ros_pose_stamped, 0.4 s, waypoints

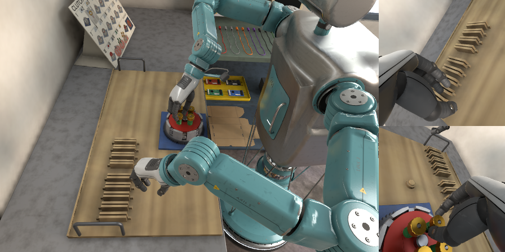R 467 59 961, 2 3 -100, 74 67 3, 9, tips 14 30 124, 17 64 126, 6 44 74. L 539 338 975, 0 1 -100, -90 44 0, 25, tips 15 -27 124, 24 -67 125, 6 -67 125. Base. Camera 508 676 1552, -9 -69 -72, -100 4 8
right_pose: {position: {x: 0.4666, y: 0.0592, z: 0.9611}, orientation: {x: 0.407, y: 0.913, z: 0.018, w: 0.002}}
right_gripper: {position: 0.0090}
right_thumb: {thumb_x: 0.0138, thumb_y: 0.0295, thumb_z: 0.1239}
right_index: {index_x: 0.0170, index_y: 0.0636, index_z: 0.1257}
right_middle: {middle_x: 0.0062, middle_y: 0.0436, middle_z: 0.0739}
left_pose: {position: {x: 0.5393, y: 0.3384, z: 0.9750}, orientation: {x: -0.528, y: 0.849, z: 0.005, w: 0.004}}
left_gripper: {position: 0.0251}
left_thumb: {thumb_x: 0.0153, thumb_y: -0.0267, thumb_z: 0.1243}
left_index: {index_x: 0.0240, index_y: -0.0668, index_z: 0.1252}
left_middle: {middle_x: 0.0063, middle_y: -0.0668, middle_z: 0.1249}
base: {forward: 0.0000, left: 0.0000, turn_left: 0.000}

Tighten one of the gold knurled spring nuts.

right_pose: {position: {x: 0.4676, y: 0.0579, z: 0.9617}, orientation: {x: 0.408, y: 0.913, z: 0.018, w: 0.003}}
right_gripper: {position: 0.0170}
right_thumb: {thumb_x: 0.0108, thumb_y: 0.0245, thumb_z: 0.1240}
right_index: {index_x: 0.0178, index_y: 0.0691, index_z: 0.1258}
right_middle: {middle_x: 0.0061, middle_y: 0.0435, middle_z: 0.0739}
left_pose: {position: {x: 0.5393, y: 0.3381, z: 0.9751}, orientation: {x: -0.528, y: 0.849, z: 0.005, w: 0.004}}
left_gripper: {position: 0.0255}
left_thumb: {thumb_x: 0.0150, thumb_y: -0.0264, thumb_z: 0.1243}
left_index: {index_x: 0.0240, index_y: -0.0669, index_z: 0.1252}
left_middle: {middle_x: 0.0058, middle_y: -0.0664, middle_z: 0.1248}
base: {forward: -0.0001, left: -0.0002, turn_left: 0.000}
